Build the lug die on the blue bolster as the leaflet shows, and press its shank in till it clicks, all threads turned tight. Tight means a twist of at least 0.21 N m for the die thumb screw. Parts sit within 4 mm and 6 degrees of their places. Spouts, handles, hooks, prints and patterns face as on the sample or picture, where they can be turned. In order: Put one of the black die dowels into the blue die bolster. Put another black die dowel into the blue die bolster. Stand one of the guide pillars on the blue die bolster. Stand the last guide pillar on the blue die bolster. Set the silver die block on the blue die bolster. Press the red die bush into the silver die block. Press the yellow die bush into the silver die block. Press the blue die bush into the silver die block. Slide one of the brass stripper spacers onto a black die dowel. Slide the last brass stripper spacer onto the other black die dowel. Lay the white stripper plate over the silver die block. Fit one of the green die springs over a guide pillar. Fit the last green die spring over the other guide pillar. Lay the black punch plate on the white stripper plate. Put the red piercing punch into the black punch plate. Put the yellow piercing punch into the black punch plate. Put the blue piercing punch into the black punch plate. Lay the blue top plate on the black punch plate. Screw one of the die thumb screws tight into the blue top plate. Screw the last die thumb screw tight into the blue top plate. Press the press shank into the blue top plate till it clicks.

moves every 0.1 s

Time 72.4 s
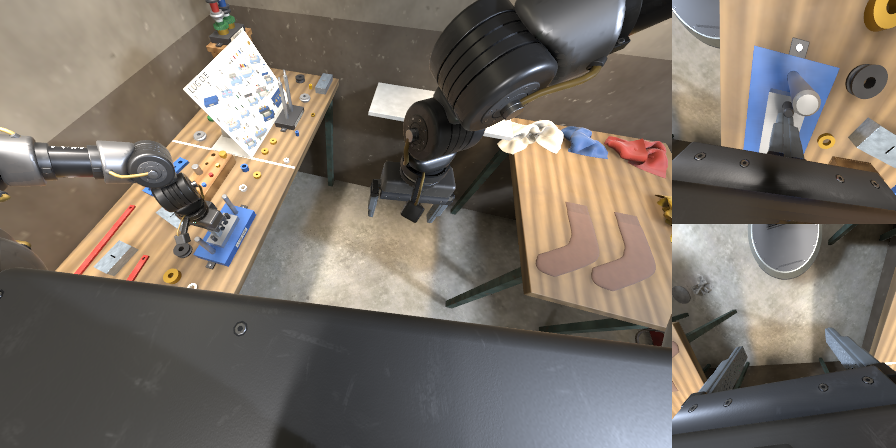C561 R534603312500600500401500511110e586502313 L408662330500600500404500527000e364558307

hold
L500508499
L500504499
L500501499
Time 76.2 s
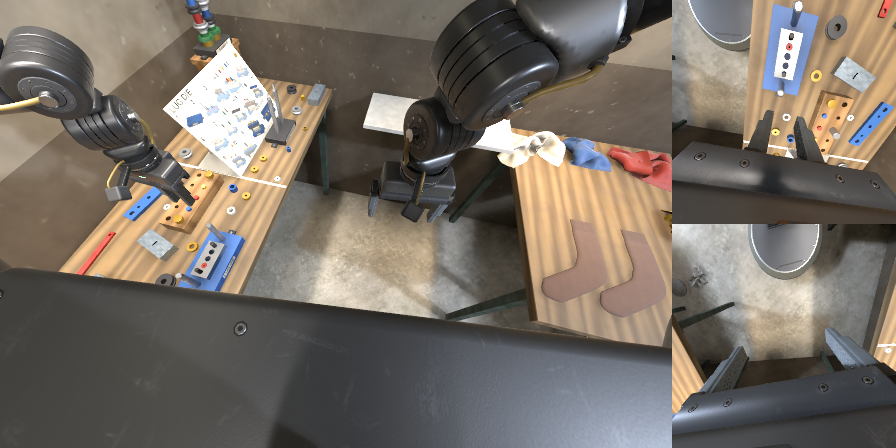C561 R534603312500600500401500511110e587501313 L408616329500600500404500527030e360530298

B559499492
B563499492
B567499493
B570500494
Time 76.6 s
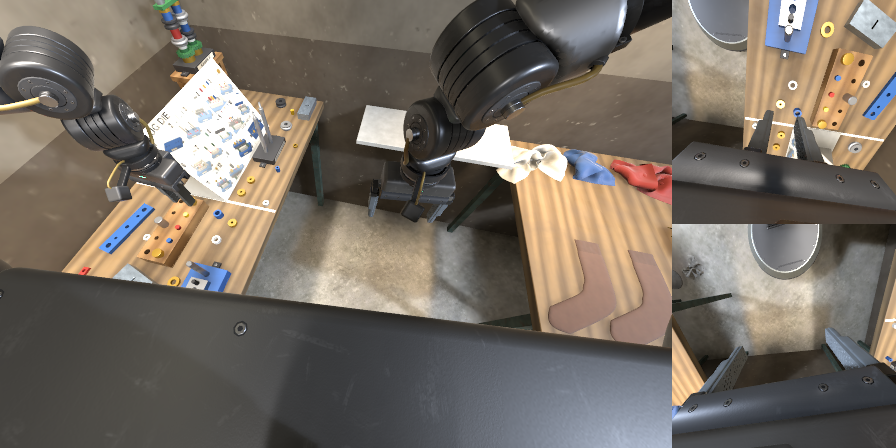C561 R534603312500600500401500511110e586501309 L408616329500600500404500527030e359530294

B572499492
B573499491
B574499491
B575500492
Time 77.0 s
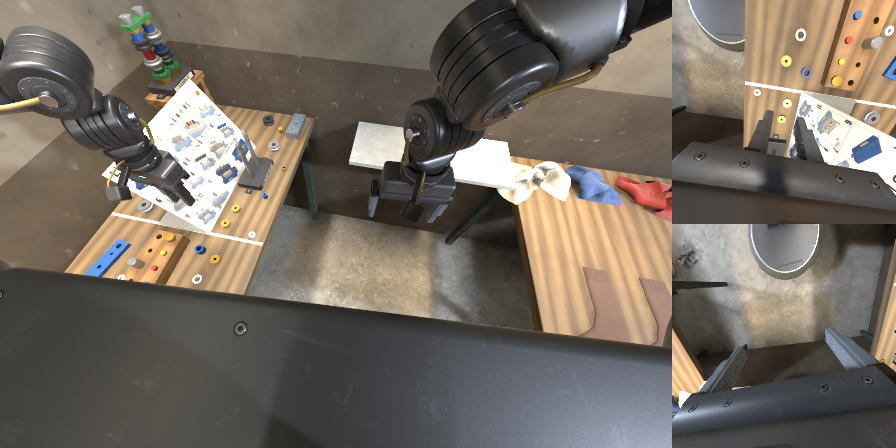C561 R534603312500600500401500511110e586501308 L408616329500600500404500527030e359530293

B575499491
B573499491
B571499492
B570500493
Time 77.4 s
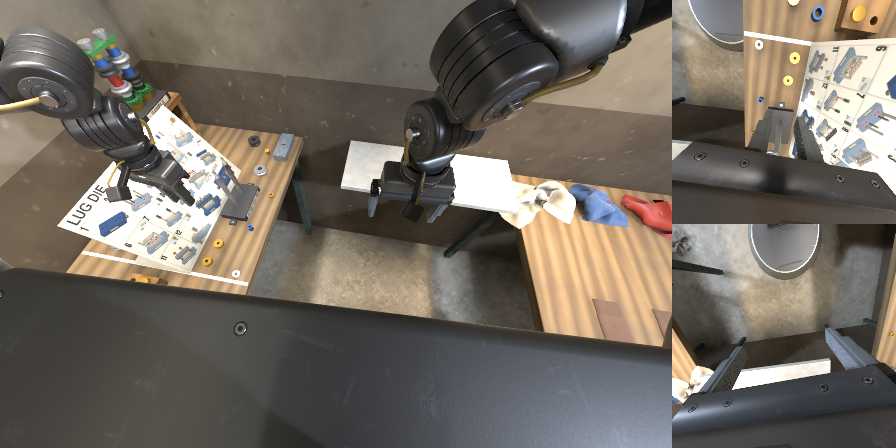C562 R534603312500600500401500511110e586501308 L408616329500600500404500527030e359530293

B566500492
B564499492
B559499492
B554500494
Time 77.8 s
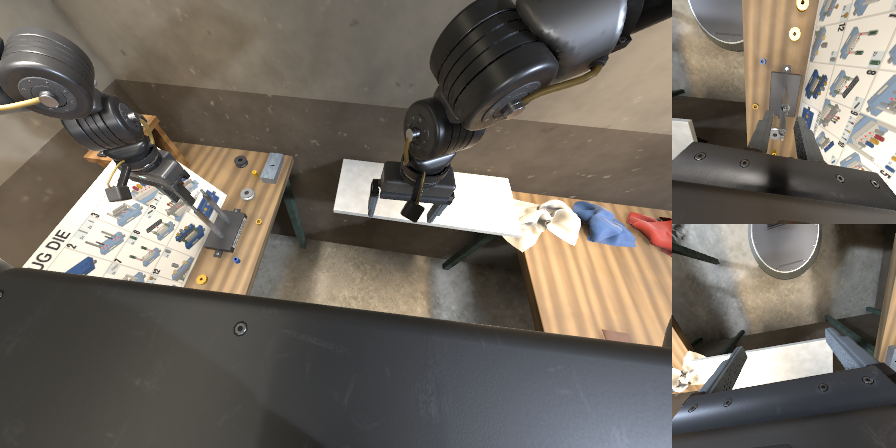C562 R534603312500600500401500511110e586501308 L408616329500600500404500527030e359530294

B548500496
B543500495
B537500495
B531500496
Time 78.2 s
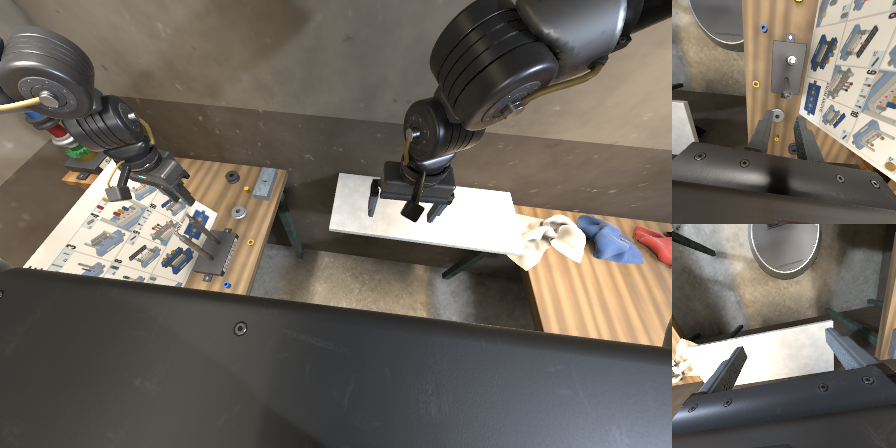C562 R534603312500600500401500511110e587501310 L408616329500600500404500527030e359530296

B524500496
B517500497
B510500499
hold
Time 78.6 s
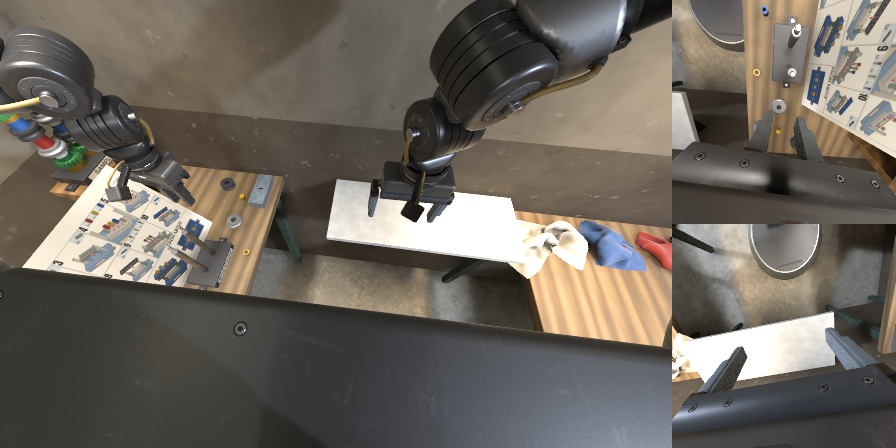C562 R534603312500600500401500511110e587501311 L408616329500600500404500527030e359530297

hold
hold
hold
hold
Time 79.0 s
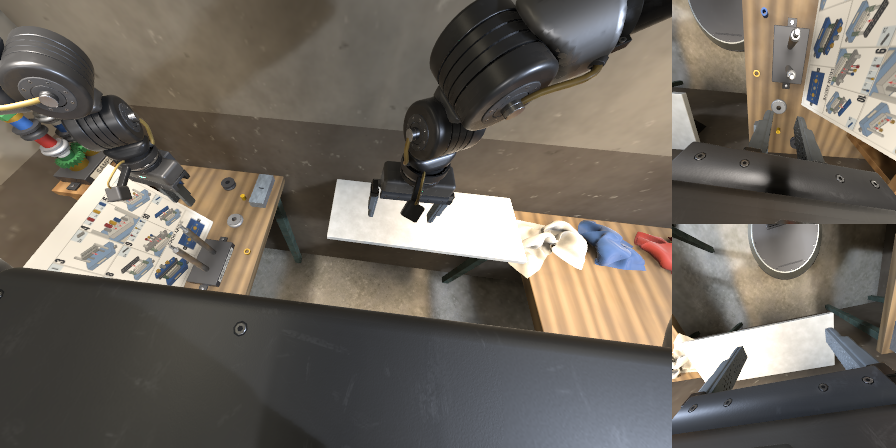C561 R534603312500600500401500511110e587501312 L408616329500600500404500527030e360530298

L501504505500503500500
L502509508500507500500
L503516514500515500500
L503522521500522500500
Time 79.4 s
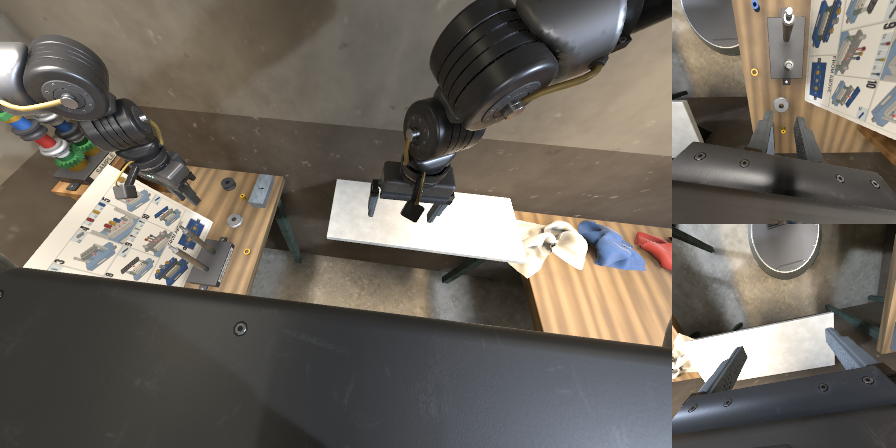C561 R534603312500600500401500511110e587501312 L409621333500600500409500541030e361531301

L505529529500526500500
L506534535500527500500
L507537537500527500500e524513529
L507537537501527500500e527514529
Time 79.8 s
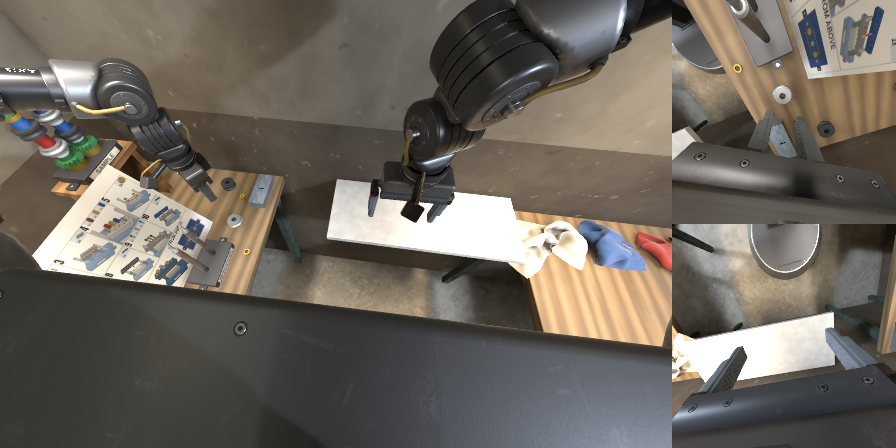C562 R534603312500600500401500511110e587501312 L411635347500600499431501572030e369536311

L507538538501527500500e526520527
L507538537501527500500e525528524
L507537537501527500500e527527523
L507536536501527500500e531523523
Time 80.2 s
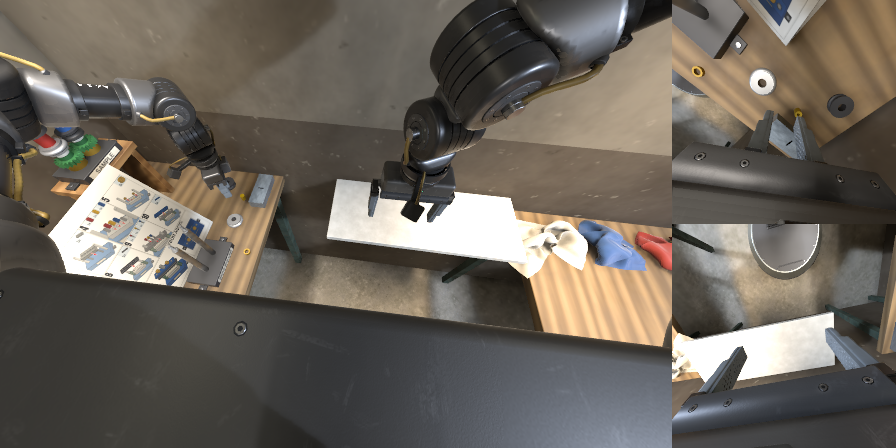C561 R534603312500600500401500511110e587501312 L414650363500600499463501593030e380546322

L507532533501527500500e532518521
L505526526501525500500e525519515
L504518519501519500500e517518509
L502510512501511500500
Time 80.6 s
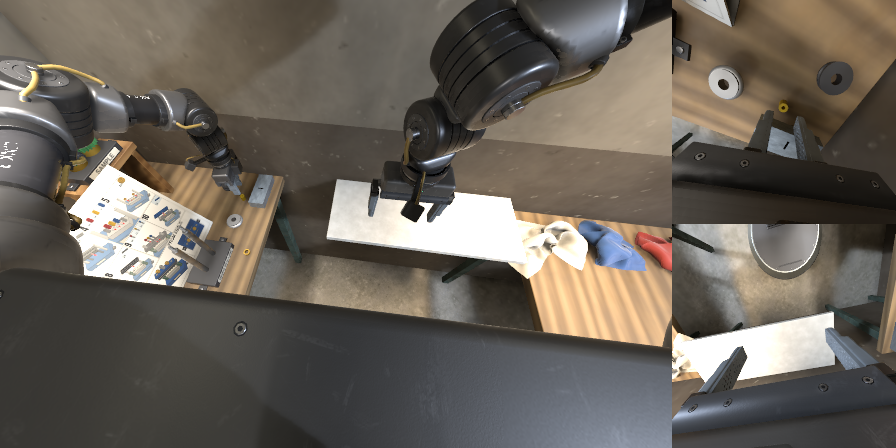C562 R534603312500600500401500511110e586501312 L415660372500600500491500600030e391554329

L501506505
hold
L500500500500500500500
hold
hold
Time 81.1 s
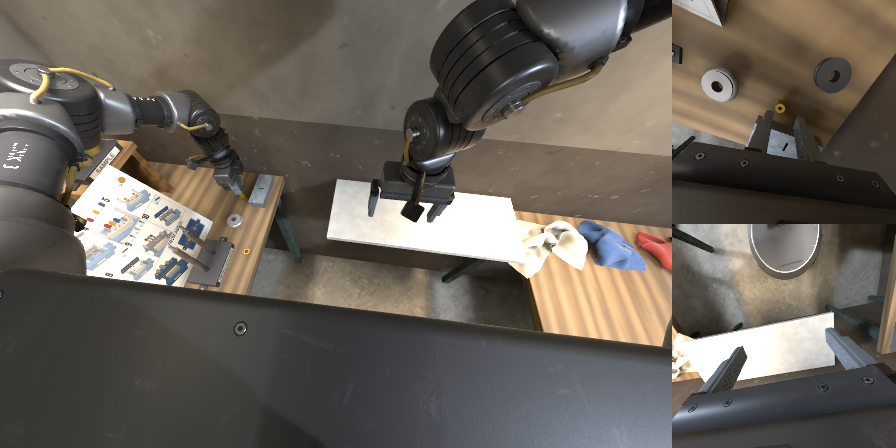C561 R534603312500600500401500511110e587501312 L415662373500600500496500600030e393555330

L500504499
L500511497
L499520496
L499525496
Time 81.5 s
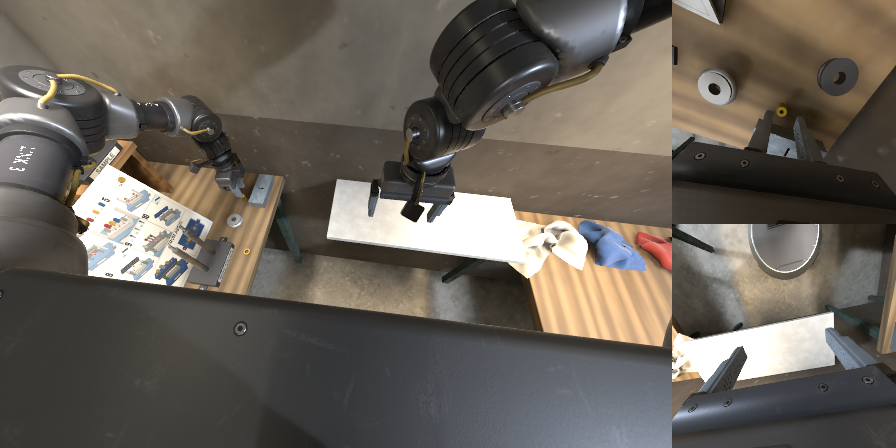C561 R534603312500600500401500511110e587501312 L415665373500600500495500600030e393558330

L499522497
L500515499
L500508500
hold
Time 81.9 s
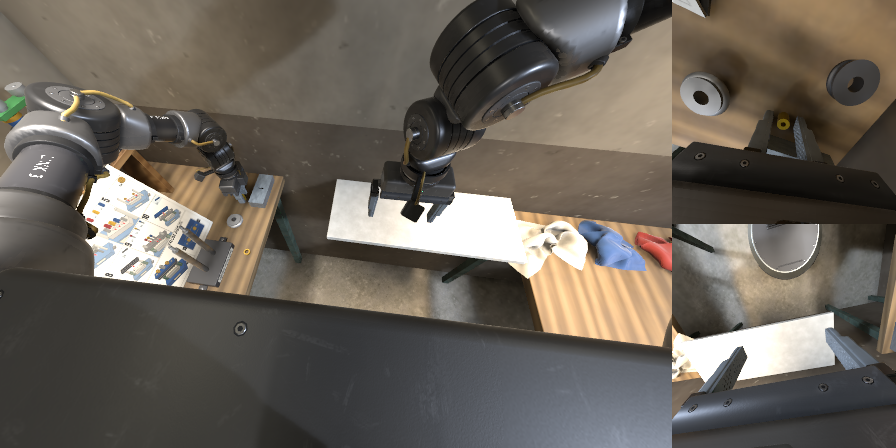C561 R534603312500600500401500511110e587501312 L415673372500600500495500600030e395563329

hold
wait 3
L500499500
L500498500
hold
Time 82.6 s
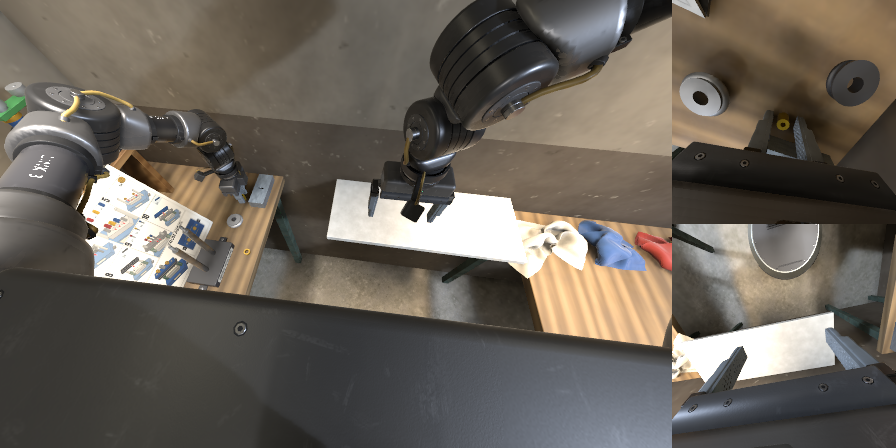C561 R534603312500600500401500511110e587501312 L415673372500600500495500600030e395563330

hold
hold
L500500499500500500470
hold
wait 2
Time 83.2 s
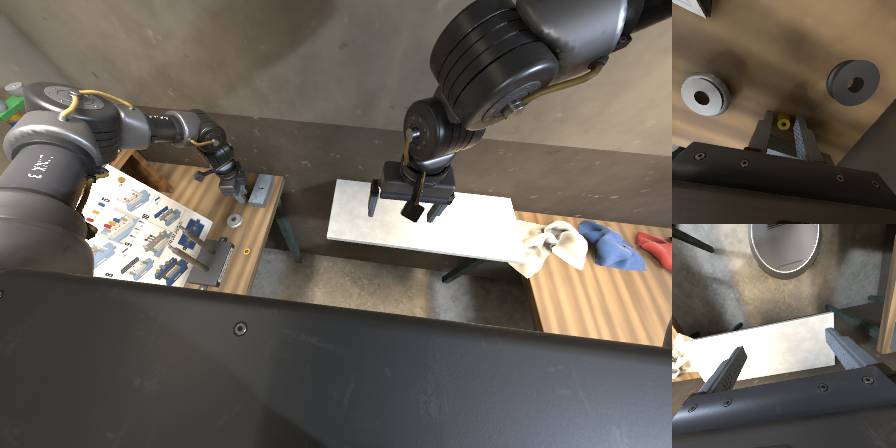C561 R534603312500600500401500511110e587501312 L415673372500600500496500600030e394563329

hold
hold
hold
hold
L500497500
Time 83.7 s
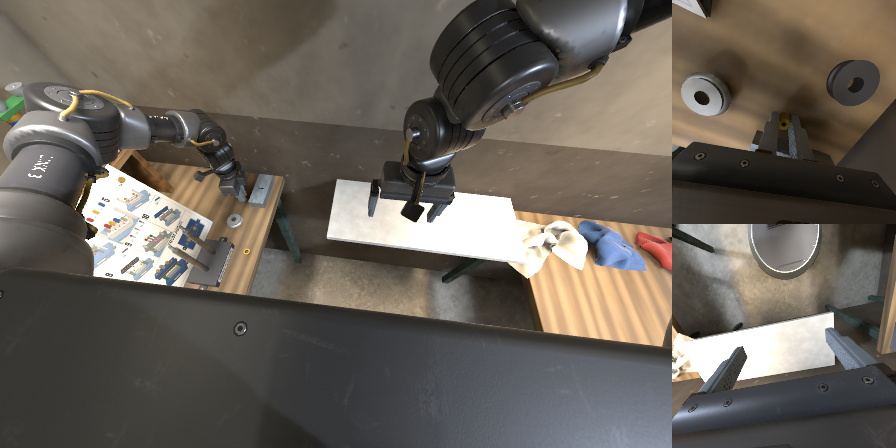C561 R534603312500600500401500511110e587501312 L415673372500600500495500600014e394563329

L500492499
L500483499
L499474497
L498465495
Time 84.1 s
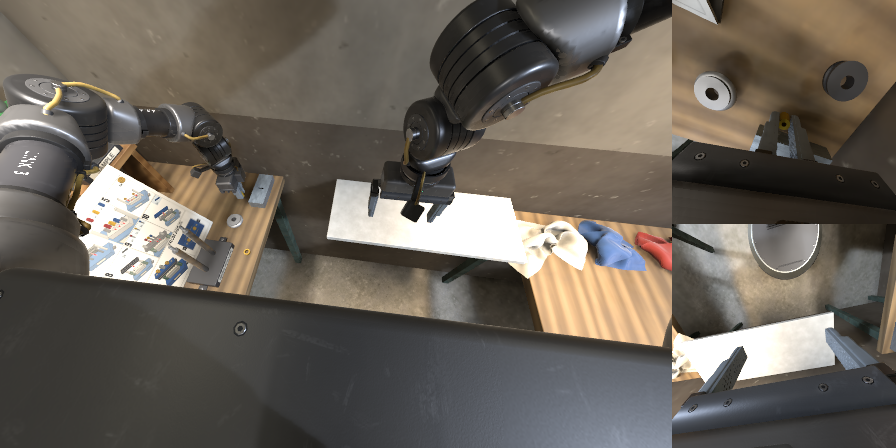C562 R534603312500600500401500511110e587501312 L415666371500600500495500600014e392558329

L497456493
L496450492e482466491
L495448492e484465490
L495448492e485466489
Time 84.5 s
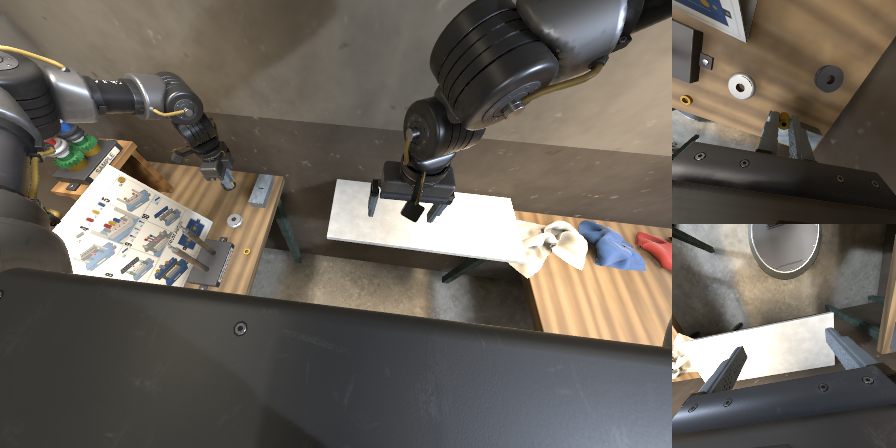C561 R534603312500600500401500511110e587501312 L414650369500600501496499600014e384545325

L496448492e486469488
L496448492e487471487
L495448492e488471486
L495449492e490471486
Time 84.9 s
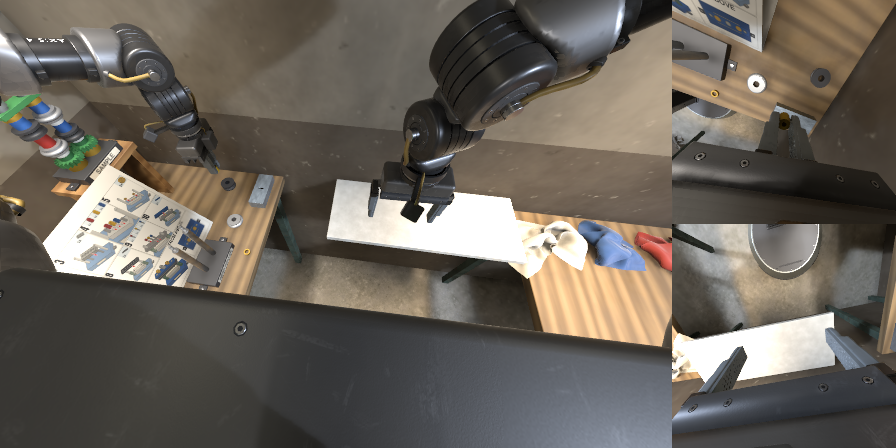C561 R534603312500600500401500511110e587501312 L411626365500600500496500600014e378533319

L496448492e492471486
L497453492e497467487
L497459494e499469488
L498469495e500477491
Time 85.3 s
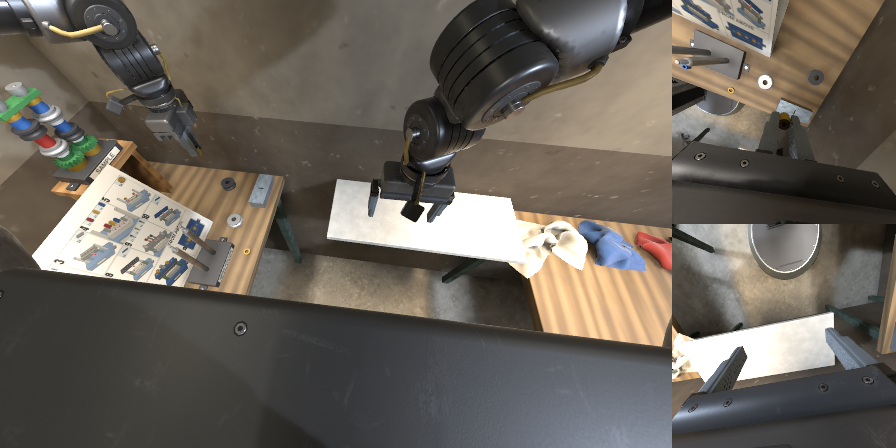C561 R534603312500600500401500511110e587501312 L410606362500600500495500600014e376520314

L498480497e500486494
L499488499e500491496
Le500495498
hold
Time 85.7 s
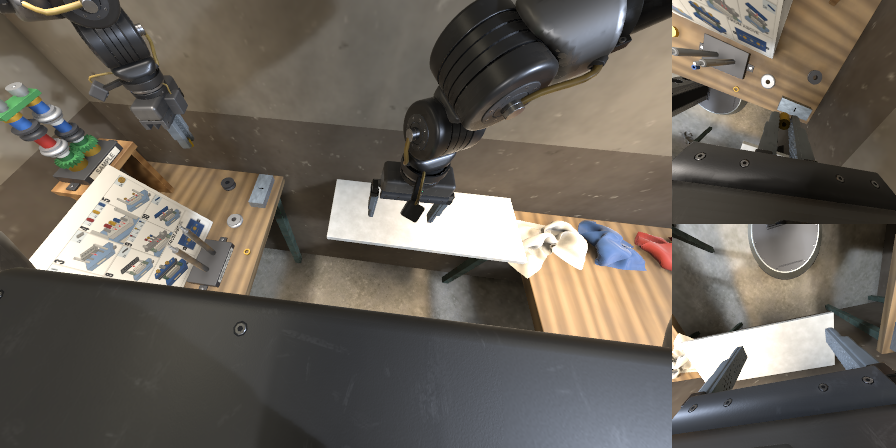C561 R534603312500600500401500511110e587501312 L409600361500600500496500600014e377516312

hold
B500500502
B500500509
B500500520
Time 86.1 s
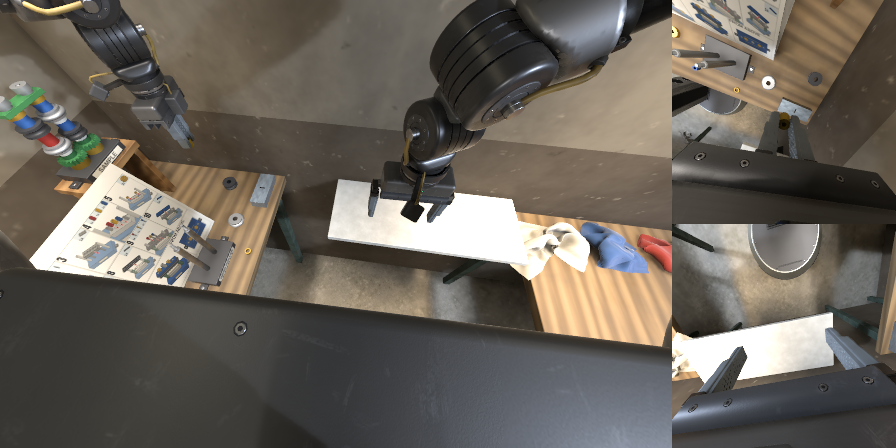C561 R534603312500600500401500511110e587501311 L409600361500600500496500600014e377516313

L498500499 B500500531
B500500540
B500500549
R498500500 L498500499 B500500557
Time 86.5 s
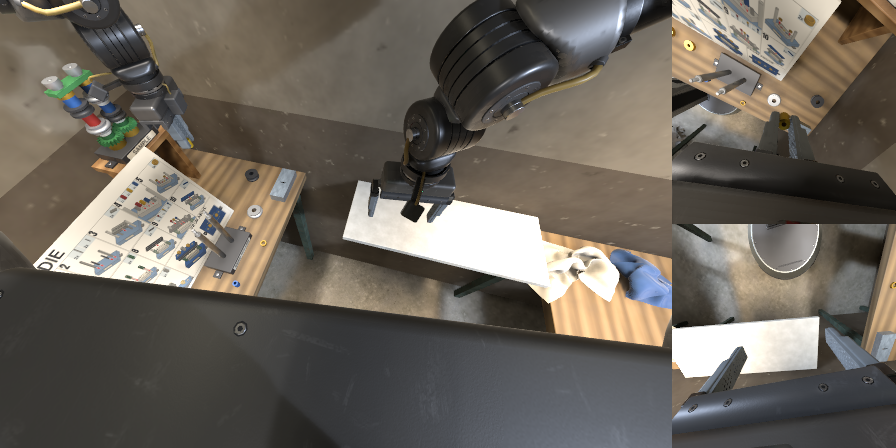C562 R534603312500600500401500511110e587501312 L409600361500600500495500600014e376516312

B500500565
B500500571
B500500576
B500500580
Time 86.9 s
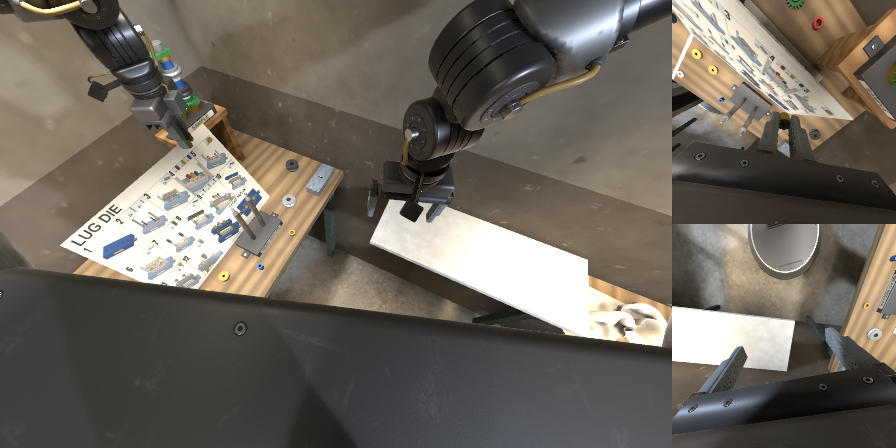C562 R534603312500600500401500511110e589501309 L409600361500600500495500600014e379516315

R499499499 L499500499 B500500582
B500500583
B500500582
B500500581
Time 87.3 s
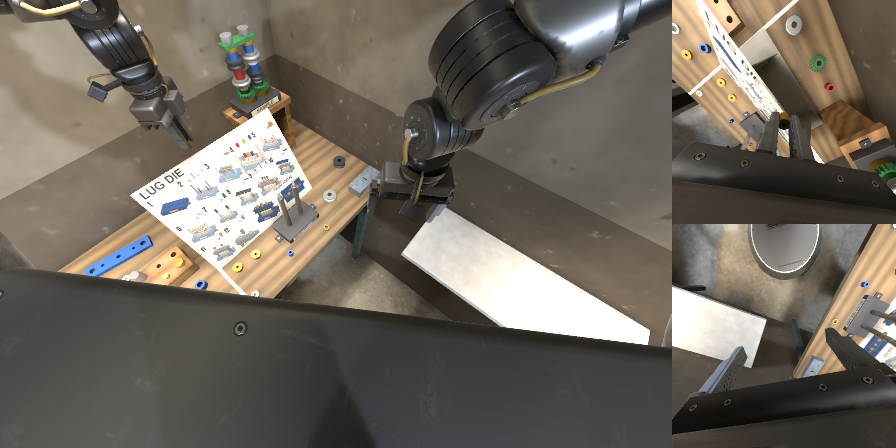C562 R533603312500600500401500511110e587501312 L409600361500600500495500600014e376516311

L501499499 B500500577
B500500572
B500500567
B500500561
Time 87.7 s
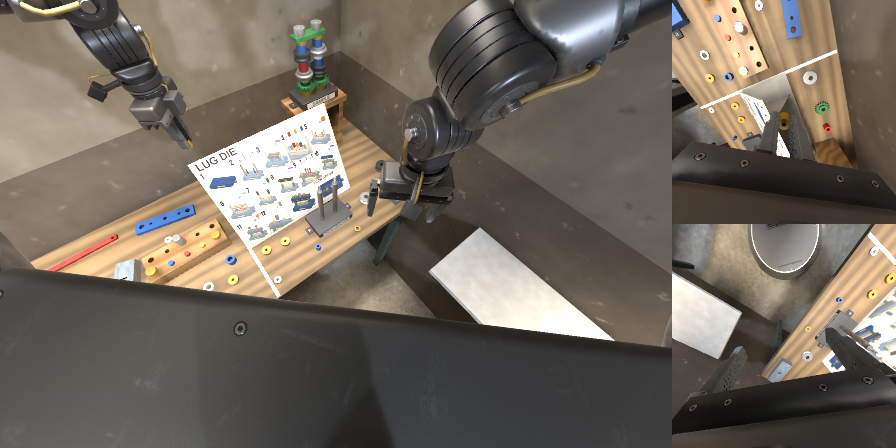C561 R534603312500600500401500511110e589501310 L409600361500600500495500600014e378516314

B500500551
B500500543
R502500500 L502499500 B500500534
B500500524
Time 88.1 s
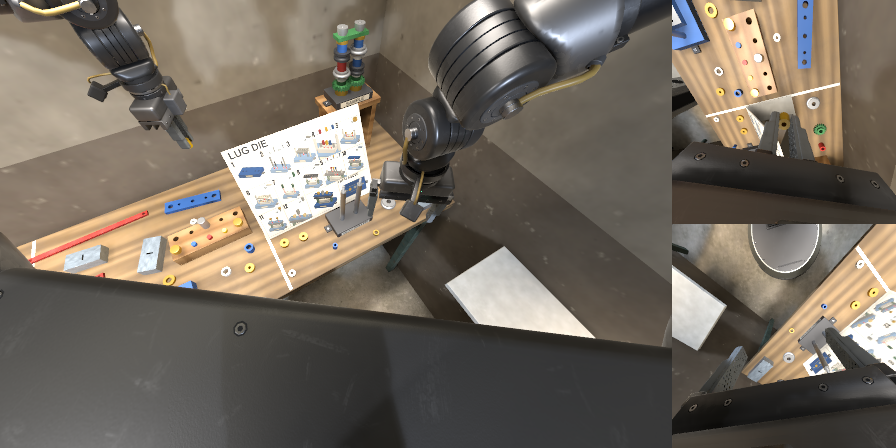C561 R534603312500600500401500511110e588501311 L409600361500600500496500600014e377516313

L502499501 B500500513
R502500499 L502500501 B497500504
B487500500
L502499499 B473500500
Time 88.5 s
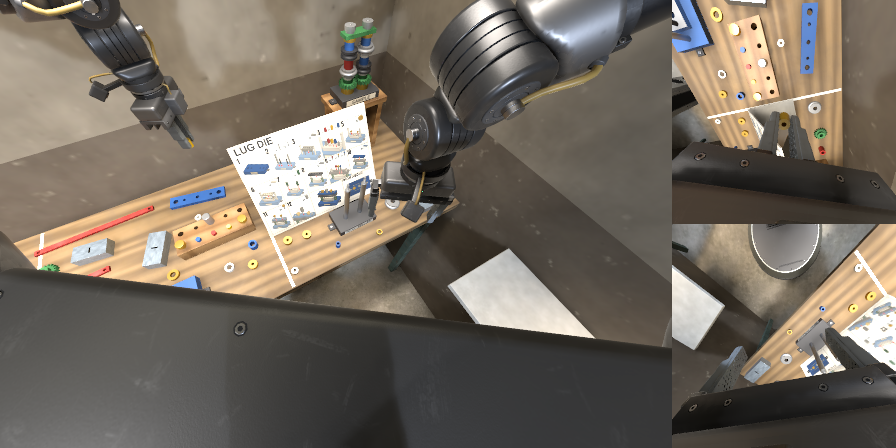C562 R534604311500600499401500511110e587501311 L409601361500600499496501600014e376516311

B459500500
B449500500
B442500500
B439500501
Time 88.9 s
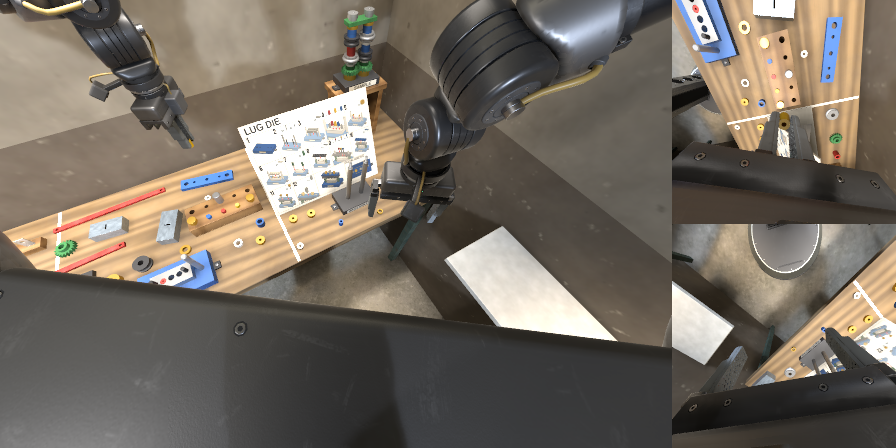C561 R534603312500600500401500511110e587501316 L409600361500600500495500600014e377516316

B442500501
B450500501
B461500501
B474500500
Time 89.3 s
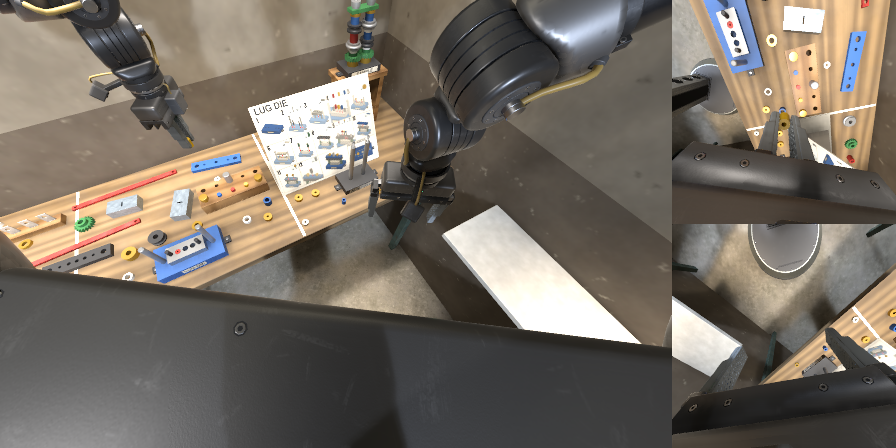C561 R534603312500600500401500511110e587501315 L409600361500600500495500600014e377516314

B489500500
hold
R501502505
hold
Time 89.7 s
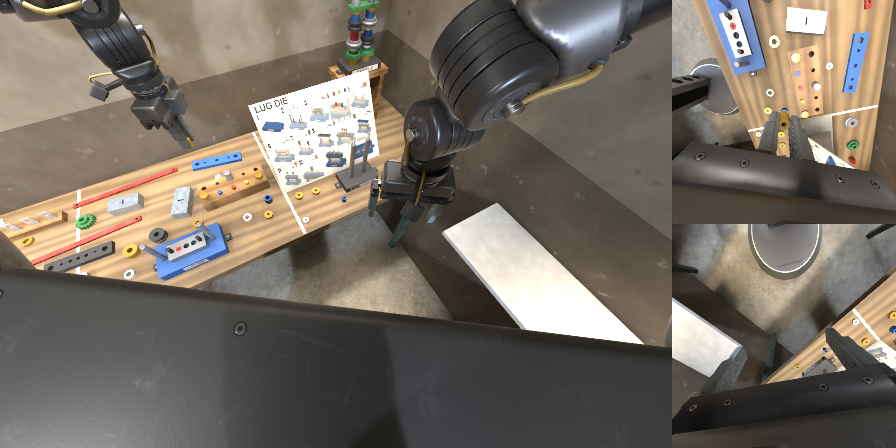C562 R534603312500600500401500511110e587501311 L409600361500600500495500600014e376516311

hold
hold
L498502494500499500500
L496509493500498500500
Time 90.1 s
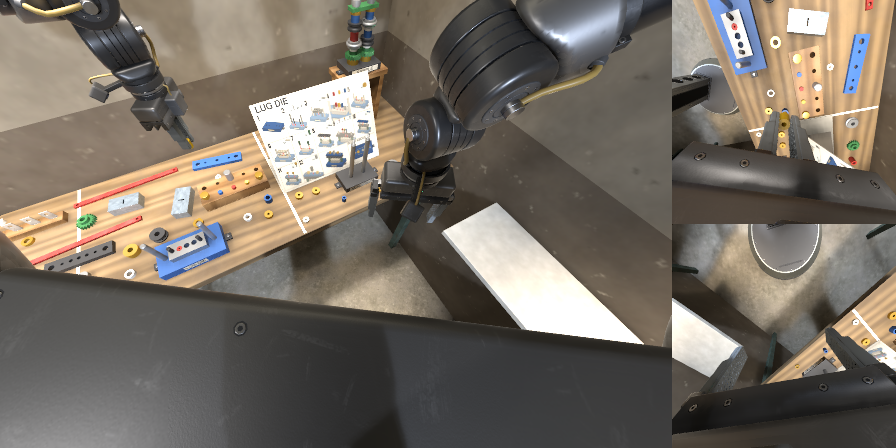C561 R534603312500600500401500511110e587501313 L409601361500600500495500600014e376517313

L493518488500495500500
L489525482500493500500
L485532475500492500500
L483537469500492500500
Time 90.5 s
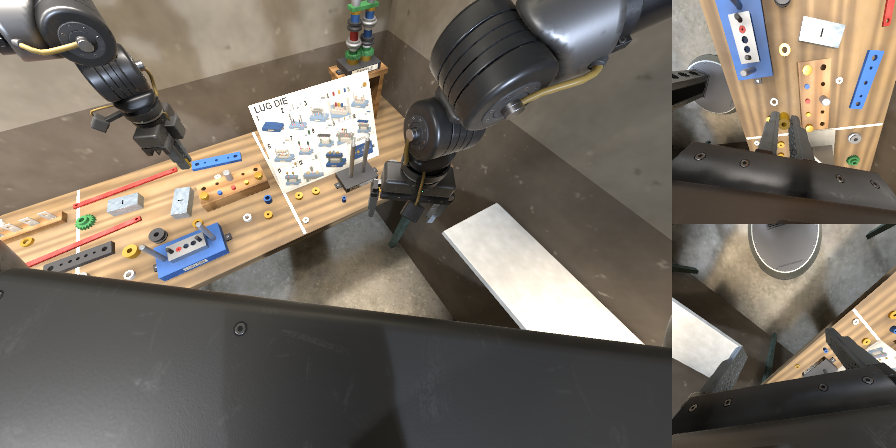C562 R534603312500600500401500511110e587501312 L404612352500600500485500599014e369523308

L483539467500491500500
L483540468500491500500e477524480
L482541469500492500500e480522480
L482541468500492499500e481527478
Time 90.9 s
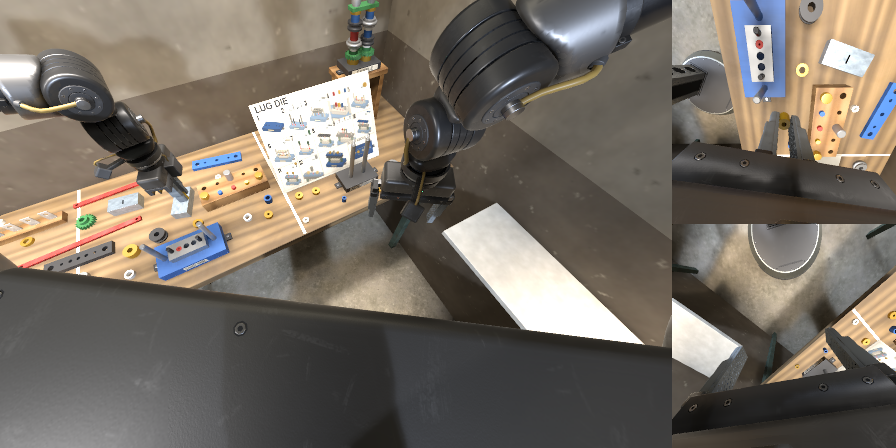C561 R534603312500600500401500511110e587501312 L397629339499600500473500596014e360533300

L483540468500491499500e479532475
L482540468500491500500e480532474
L482540468500492500500e484529475
Re500500499 L483539469500492500500e486526475
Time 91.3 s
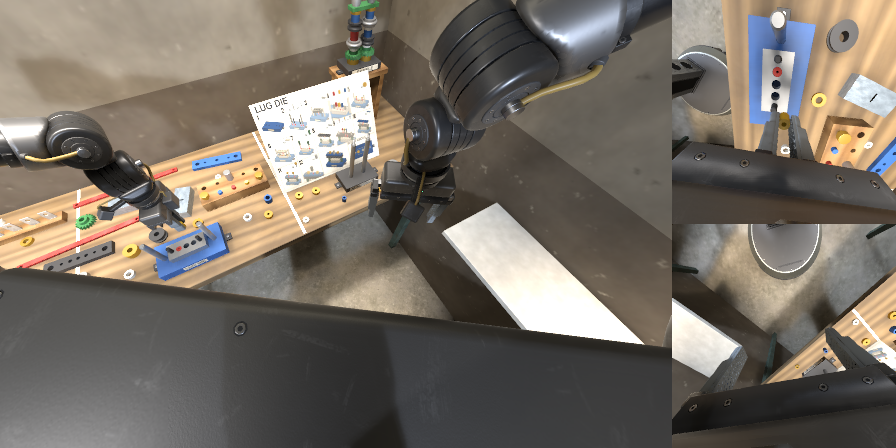C561 R534603312500600500401500511110e587501312 L390646325500600499461501592014e353545290

L486534475500492500500e490520479
L489530480500492500500e494512487
L494523488500494500500e498508495
L497515495
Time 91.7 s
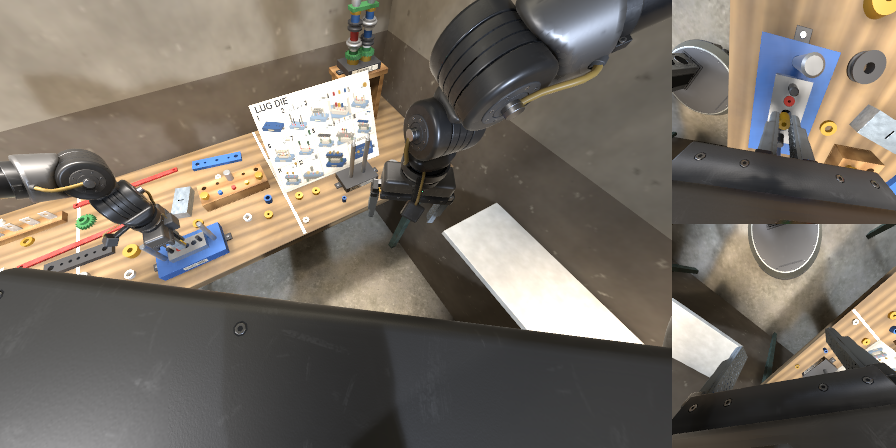C561 R534603312500600500401500511110e587501312 L386658318500600500452501588014e350552284

L499508499
hold
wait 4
L501499500
hold
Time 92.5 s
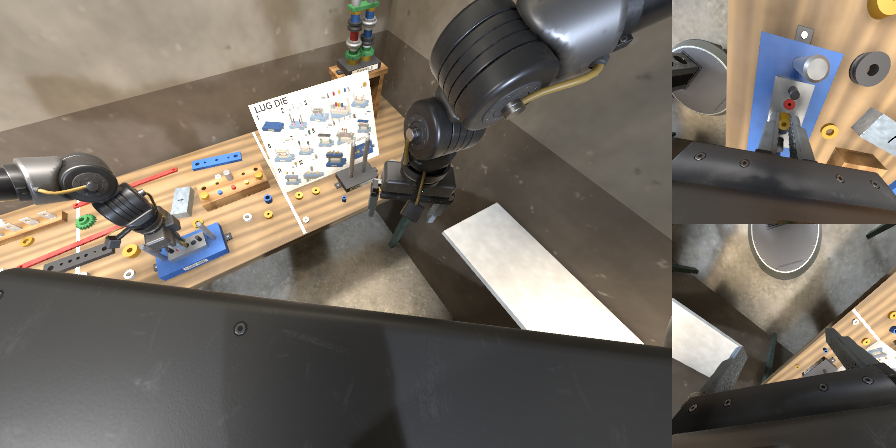C561 R534603312500600500401500511110e587501312 L386659318500600499452501588014e350553284

hold
hold
L501501502499500500500
L501501504497500499500
L501502503495500498500
